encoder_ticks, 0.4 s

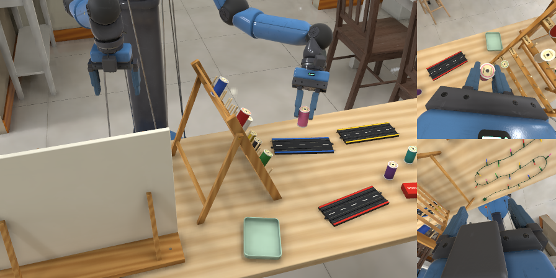R joints -26 47 69 0 -115 26, 611 47 346, 0 0 -100, 0 -100 0, 94. L joints 46 30 69 40 -79 116, 603 553 256, 68 -21 -71, -29 -96 0, 29. Torso joints 806. Base. Camera 1573 292 985, -76 0 -65, 0 100 0
1748,2579,2828,2048,738,2348,94,2570,2393,2838,2504,1154,3373,29,806,0,0,2048

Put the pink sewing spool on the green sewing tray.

1748,2580,2825,2048,739,2349,94,2570,2395,2835,2504,1155,3372,19,806,-20,85,1952
